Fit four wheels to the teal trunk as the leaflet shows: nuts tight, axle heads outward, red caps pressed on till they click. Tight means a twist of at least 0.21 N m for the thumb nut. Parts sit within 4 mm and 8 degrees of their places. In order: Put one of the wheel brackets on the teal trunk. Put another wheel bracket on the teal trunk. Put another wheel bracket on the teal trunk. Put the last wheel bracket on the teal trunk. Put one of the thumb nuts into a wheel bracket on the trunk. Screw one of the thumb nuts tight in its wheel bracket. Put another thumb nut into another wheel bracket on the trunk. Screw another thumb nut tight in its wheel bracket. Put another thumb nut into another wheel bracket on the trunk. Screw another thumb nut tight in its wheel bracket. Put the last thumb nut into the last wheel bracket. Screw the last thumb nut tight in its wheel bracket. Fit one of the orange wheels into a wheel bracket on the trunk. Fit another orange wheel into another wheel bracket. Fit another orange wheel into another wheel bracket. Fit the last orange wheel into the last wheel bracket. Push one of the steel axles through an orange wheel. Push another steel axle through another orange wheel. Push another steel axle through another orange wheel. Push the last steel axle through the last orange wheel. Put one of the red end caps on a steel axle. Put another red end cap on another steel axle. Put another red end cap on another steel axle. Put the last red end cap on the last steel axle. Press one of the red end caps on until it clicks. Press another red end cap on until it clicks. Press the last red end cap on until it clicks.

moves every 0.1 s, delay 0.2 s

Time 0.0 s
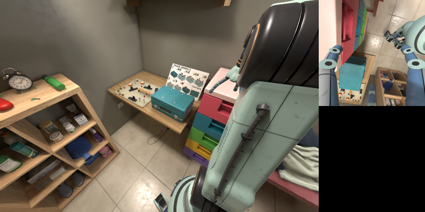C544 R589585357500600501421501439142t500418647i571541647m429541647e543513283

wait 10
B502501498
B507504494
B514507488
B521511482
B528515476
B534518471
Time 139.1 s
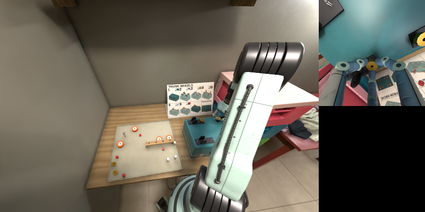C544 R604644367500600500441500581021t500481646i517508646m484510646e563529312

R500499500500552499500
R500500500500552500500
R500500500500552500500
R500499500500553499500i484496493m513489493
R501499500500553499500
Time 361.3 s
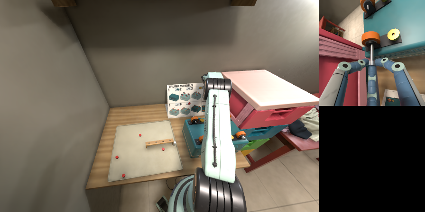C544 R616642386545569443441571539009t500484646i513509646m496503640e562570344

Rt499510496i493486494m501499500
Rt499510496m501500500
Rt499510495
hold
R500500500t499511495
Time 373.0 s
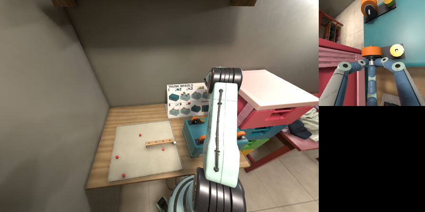C544 R617641377546573450436567539009t500484646i514508646m496503640e561555337

Rt500496500i503502500m496502501
Rt500495500i504501500
Ri503501500
Rt500497500i504501500
Rt500498500
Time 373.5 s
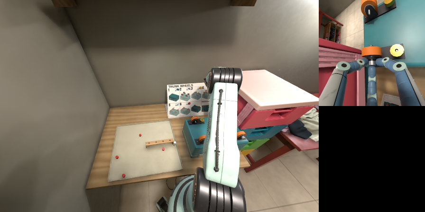C544 R617642377546573450436567539014t500482646i516510646m493504640e561555337

R500500500i504501501
R500500503500500499500i505500501
R499500506
R499501508i502500500m499501500
R499502508i499500500m494503503
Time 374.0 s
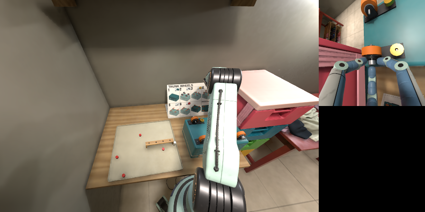C544 R617642378546573449437567539020t500478646i520511646m492505641e561555337

Rm492504504
R500500501m491505504
Rm493504503
hold
Rt500504500i496498500m501499501
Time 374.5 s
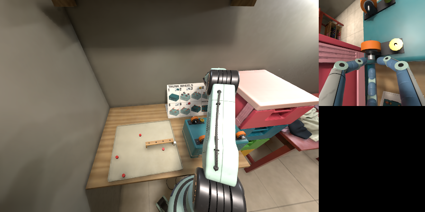C544 R617642380547573449437567539026t500478646i520511646m484509645e561558339

Rm502499501
Rt500504500
Rt500504500i496498500m503498500
Rt500504500i496498500m504498500
Rt500504500m504498500
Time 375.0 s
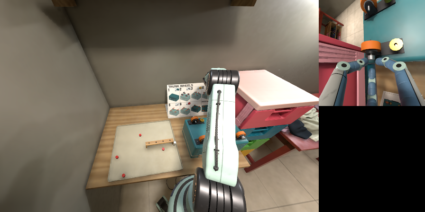C544 R617642380547573450437567539021t500482646i516509646m484510646e561558339

Rt500504500i496498500m504498500
Rt500504500i496498500m504497500
Rt500504500i496498500m504497500
Rt500504500i496498500m504497500
Rt500504500i496497500m504498500
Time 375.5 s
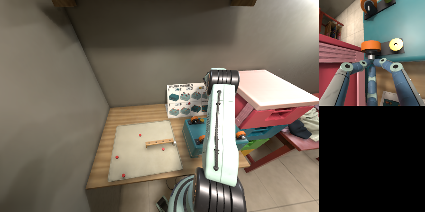C544 R617642380547573450437567539010t500488646i512507647m489507646e561558339

Rt500504500i496497500m504498500
Rt500504500i496497500m505498500
Rt500502499i497498498m503498498
Rt500504498i494497497m506496497
R500499499t500505498i494496497
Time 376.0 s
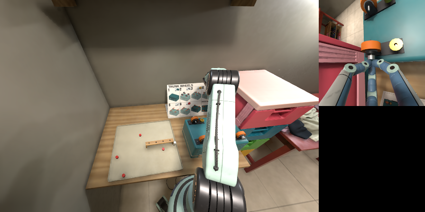C544 R617642380547573450437567539000t500492647i507504648m493504648e561558339

R501498497t500505498
R501498495i494497497
R500500495
hold
R500500500t500507496i490494494m510494494
